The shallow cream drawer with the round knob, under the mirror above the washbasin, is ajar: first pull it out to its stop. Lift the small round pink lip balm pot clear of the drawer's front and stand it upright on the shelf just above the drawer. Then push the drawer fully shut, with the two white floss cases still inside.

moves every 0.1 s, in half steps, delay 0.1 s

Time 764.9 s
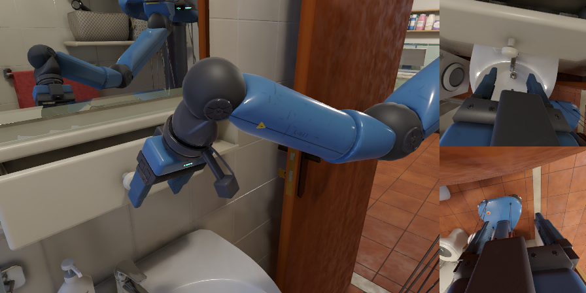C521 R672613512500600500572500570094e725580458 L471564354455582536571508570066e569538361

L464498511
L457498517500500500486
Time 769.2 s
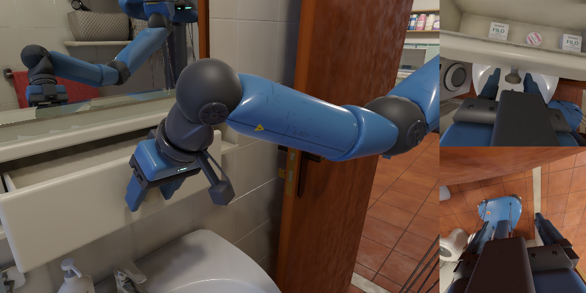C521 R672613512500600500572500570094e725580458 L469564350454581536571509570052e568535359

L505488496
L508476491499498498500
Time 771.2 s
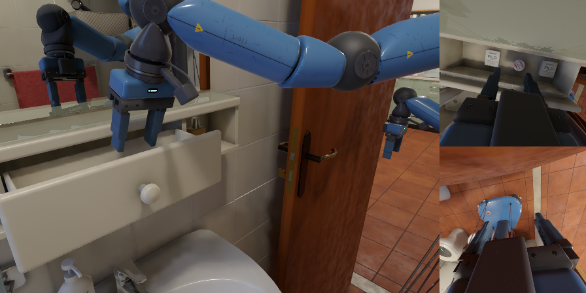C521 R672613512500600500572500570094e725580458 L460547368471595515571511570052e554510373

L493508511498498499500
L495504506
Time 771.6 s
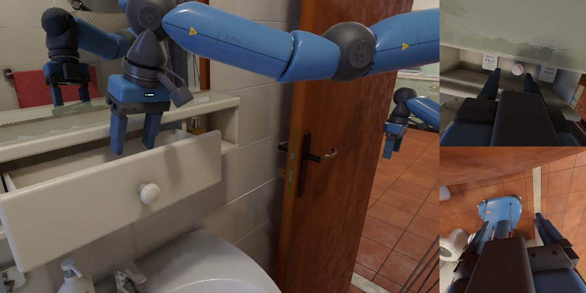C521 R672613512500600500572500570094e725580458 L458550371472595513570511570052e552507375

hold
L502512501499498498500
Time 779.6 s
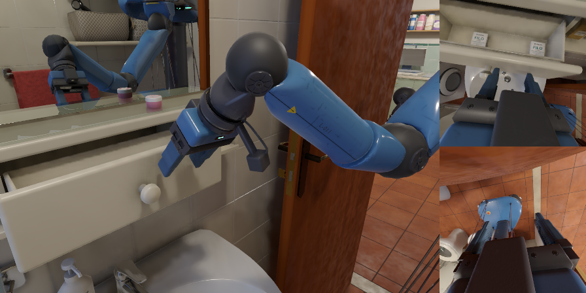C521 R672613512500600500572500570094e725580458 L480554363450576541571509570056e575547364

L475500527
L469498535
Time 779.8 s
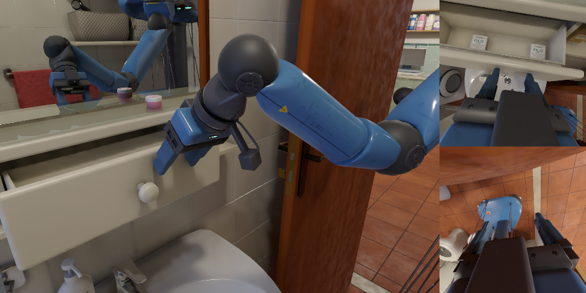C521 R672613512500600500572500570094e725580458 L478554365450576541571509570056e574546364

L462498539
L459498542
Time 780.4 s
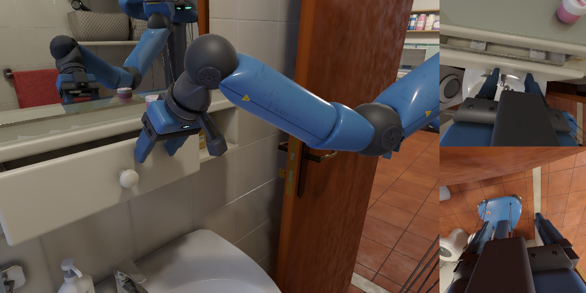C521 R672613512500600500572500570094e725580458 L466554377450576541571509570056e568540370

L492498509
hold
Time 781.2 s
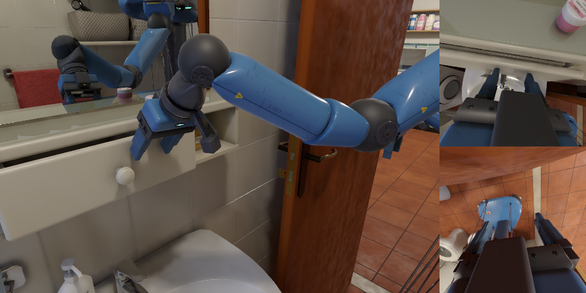C521 R672613512500600500572500570094e725580458 L464554379450576541571509570056e566538372

L499500502
L497500503
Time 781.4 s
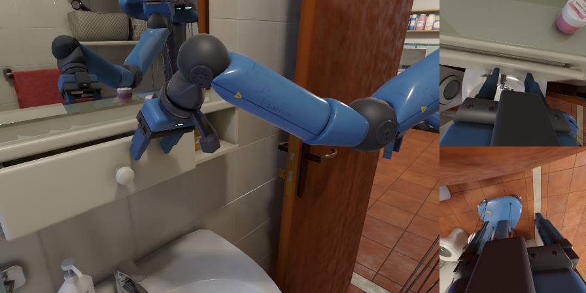C521 R672613512500600500572500570094e725580458 L464554379450576541571509570056e566538372

L497500503
L497500503
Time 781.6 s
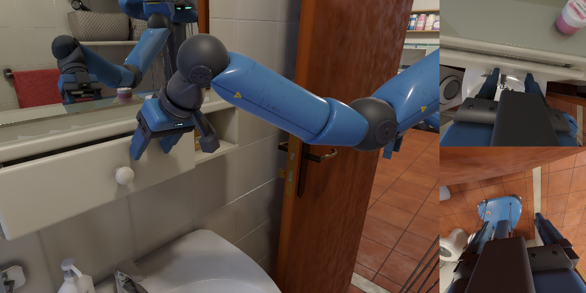C521 R672613512500600500572500570094e725580458 L464554379450576541571509570056e566538372

L495500506
hold
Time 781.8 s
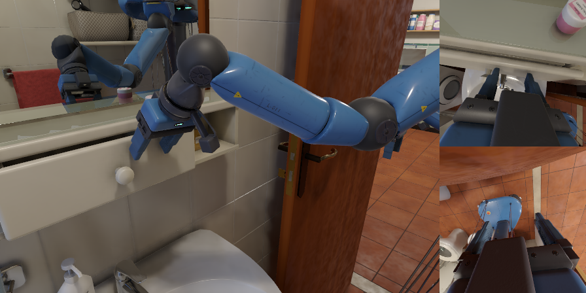C521 R672613512500600500572500570094e725580458 L464554379450576541571509570056e566538372

hold
L503500497
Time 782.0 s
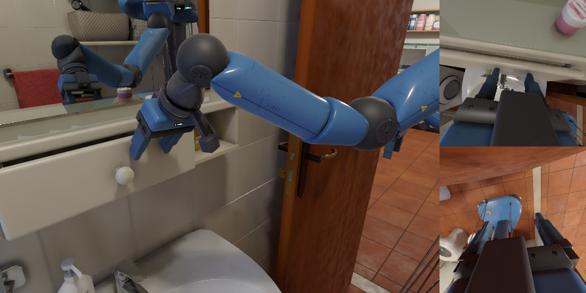C521 R672613512500600500572500570094e725580458 L464554379451577541571509570056e566538372

L511500488500500500517
L524502476
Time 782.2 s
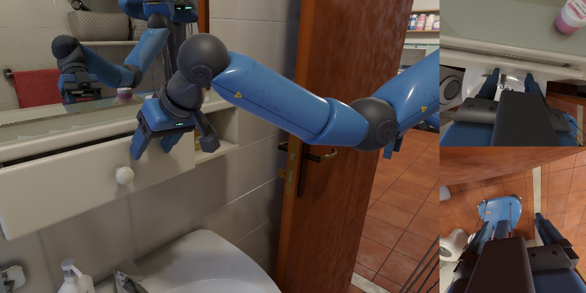C521 R672613512500600500572500570094e725580458 L465554378451577541571509569056e566539371

L533498465501498502538
L543498455
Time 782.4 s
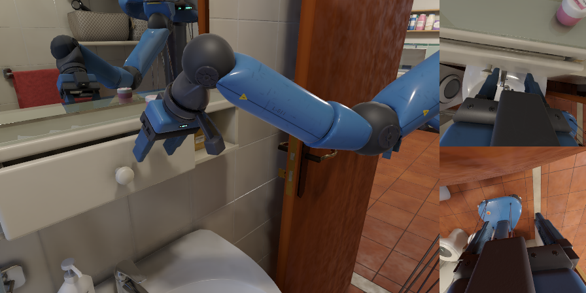C521 R672613512500600500572500570094e725580458 L468554375450576541571509570056e569541370

L547498450500500500500
L543500457
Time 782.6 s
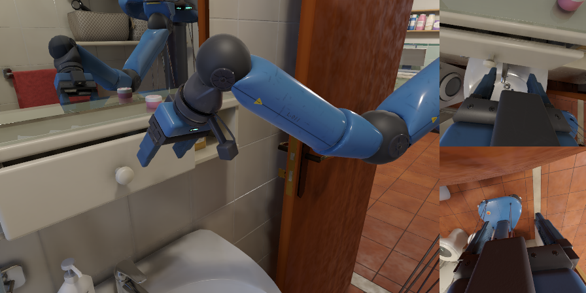C521 R672613512500600500572500570094e725580458 L472554371450576541571509570075e570543368

L536502466
L524502476
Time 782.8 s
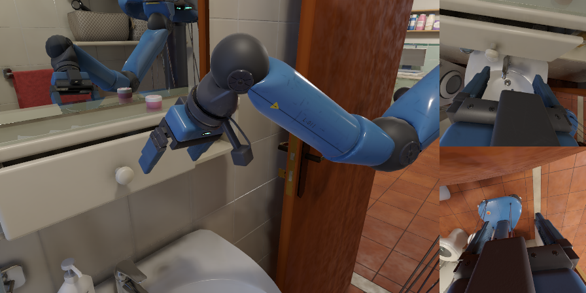C521 R672613512500600500572500570094e725580458 L477554366450576541571509570094e573545366

L516500485
L508500491
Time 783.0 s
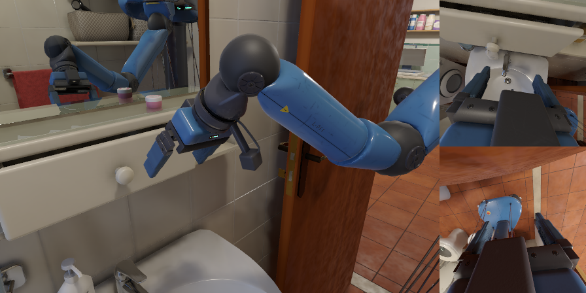C521 R672613512500600500572500570094e725580458 L480554363450576541571509570094e575547364

L503500497
hold
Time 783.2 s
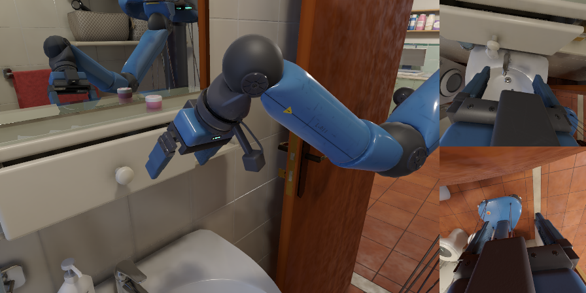C521 R672613512500600500572500570094e725580458 L480554363450576541571509570094e575547364

hold
hold
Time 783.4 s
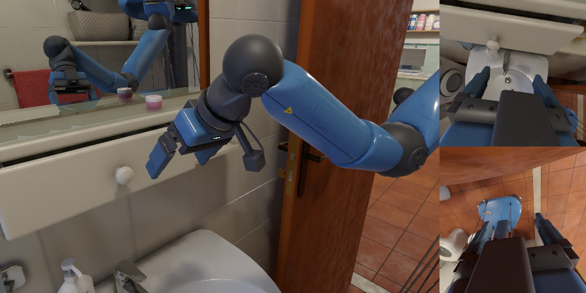C521 R672613512500600500572500570094e725580458 L480554363450576541571509570094e575547364

hold
hold
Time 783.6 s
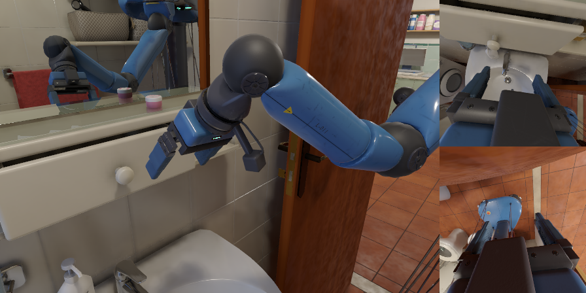C521 R672613512500600500572500570094e725580458 L480554363450576541571509570094e575547364

hold
hold
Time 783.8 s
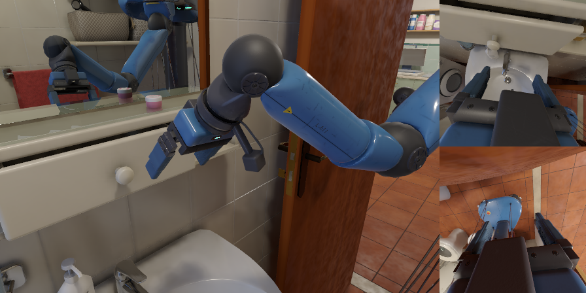C521 R672613512500600500572500570094e725580458 L480554363450576541571509570094e575547364

done
